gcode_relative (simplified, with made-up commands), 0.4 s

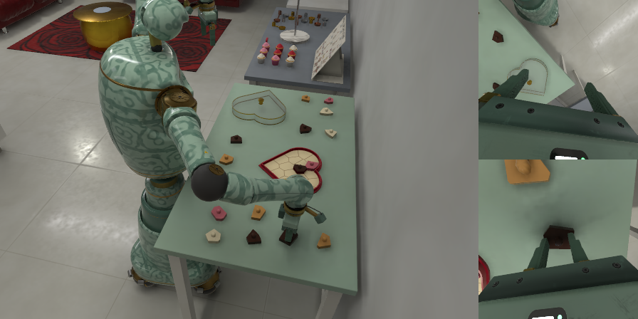R 310 -560 898, -1 0 -100, -66 -75 0, 38. L 334 300 1220, 0 0 -100, 0 100 0, 110. Base. Camera -114 -1129 1842, 29 68 -67, 92 -38 1

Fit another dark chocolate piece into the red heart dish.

T1 G91 G1 X-0.7 Y-0.5 Z-0.2 A0.0 B0.0 C0.0 S4.0
